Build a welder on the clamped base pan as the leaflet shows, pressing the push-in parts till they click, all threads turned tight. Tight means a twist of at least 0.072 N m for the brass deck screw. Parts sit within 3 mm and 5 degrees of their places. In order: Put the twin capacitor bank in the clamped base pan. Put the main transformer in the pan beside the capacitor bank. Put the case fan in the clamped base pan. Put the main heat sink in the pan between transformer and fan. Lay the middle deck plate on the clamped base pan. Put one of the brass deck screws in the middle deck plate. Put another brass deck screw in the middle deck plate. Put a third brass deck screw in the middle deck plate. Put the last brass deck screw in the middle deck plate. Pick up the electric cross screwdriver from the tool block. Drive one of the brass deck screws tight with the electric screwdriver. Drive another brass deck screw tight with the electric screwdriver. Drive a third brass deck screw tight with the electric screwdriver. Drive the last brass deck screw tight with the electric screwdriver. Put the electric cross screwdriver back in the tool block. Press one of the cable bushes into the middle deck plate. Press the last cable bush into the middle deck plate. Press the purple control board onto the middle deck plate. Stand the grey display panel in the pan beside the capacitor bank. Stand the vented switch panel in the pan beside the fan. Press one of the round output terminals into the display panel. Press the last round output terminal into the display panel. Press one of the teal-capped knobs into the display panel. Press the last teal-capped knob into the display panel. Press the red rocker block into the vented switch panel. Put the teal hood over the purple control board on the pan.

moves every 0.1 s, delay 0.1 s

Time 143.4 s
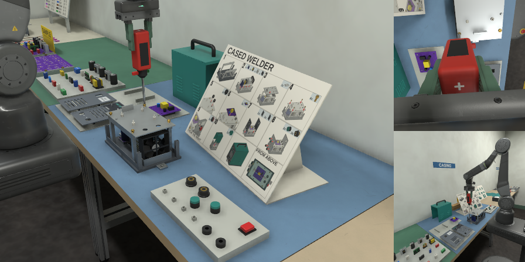C526 R459567515501600500418501443042e397455470

hold
R499507500
hold
hold
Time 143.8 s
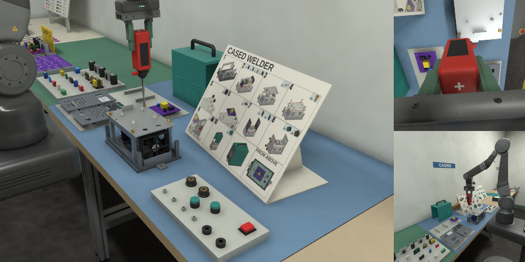C526 R459567515500600500418500443042e397456471

hold
hold
R499507500
hold
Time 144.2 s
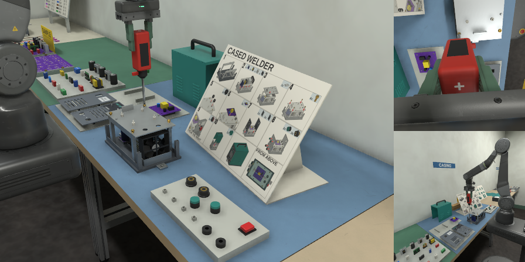C526 R459567515500600500418500443042e397456471

hold
hold
R499507500
hold
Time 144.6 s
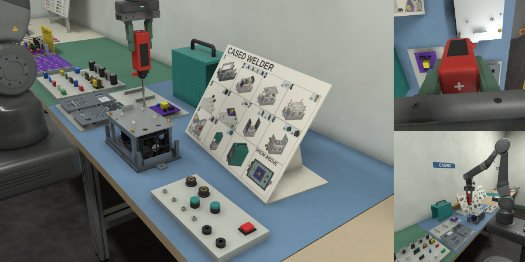C526 R459568515500600500418500443042e398456471

hold
hold
R500507500
hold
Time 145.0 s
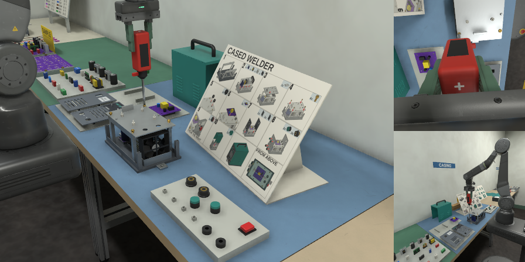C526 R459568515500600500418500443042e398456471

hold
R499507500
hold
hold
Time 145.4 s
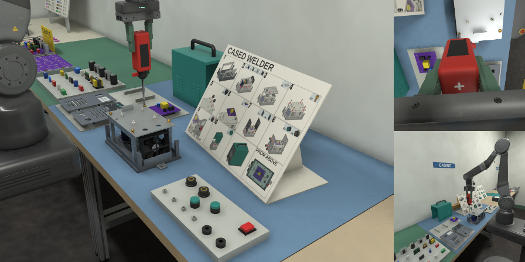C526 R459568515500600500418500443042e398456471

hold
hold
hold
hold
